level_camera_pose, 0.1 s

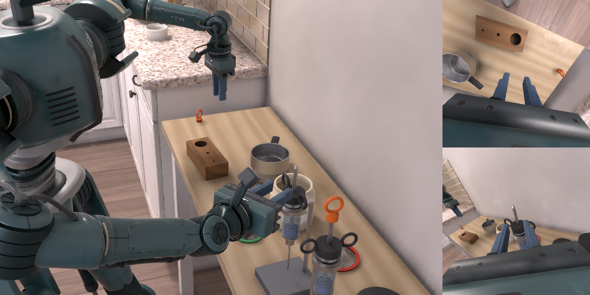R 101 567 809, 61 15 78, 78 0 -62, 30. L -6 658 1436, 1 100 0, -40 0 91, 30. Base. Camera 847, 0 51 86, 100 0 0
R525642452561515578578500438030 L498665609501600500460500591030 B500500500

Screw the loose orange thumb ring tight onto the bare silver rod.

L494668622501600500443500582030
